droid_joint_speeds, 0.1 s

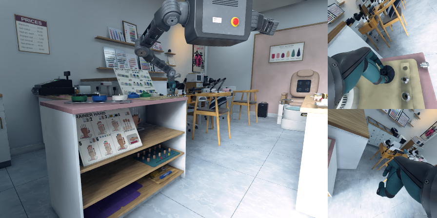R joints 98 70 -75 110 76 -82 40, 544 -333 1260, 1 0 -100, 100 -1 1, 11, tips 17 29 107, 17 65 108, 7 44 74, -10 40 66. L joints 64 28 -98 82 37 -41 53, 586 59 828, 0 1 -100, -91 42 0, 16, tips 15 -25 125, 16 -68 125, 6 -43 74, -10 -40 66. Torso joints 428. Base. Camera -900 531 916, 96 -25 -15, -25 -97 0

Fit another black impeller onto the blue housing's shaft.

[0.00, 0.00, 0.00, 0.00, 0.00, 0.00, 0.00, 0.89, 0.000, 0.000, 0.000, 0.000, 0.000, 0.000, 0.000, 0.000, 0.000, 0.000, 0.000, 0.000, 0.00, 0.00, 0.00, 0.00, 0.00, 0.00, 0.00, 0.85, 0.001, -0.035, 0.000, -0.004, 0.021, 0.000, 0.000, 0.000, 0.000, 0.000, 0.000, 0.000, 0.000, 0.000, 0.000, 0.00]
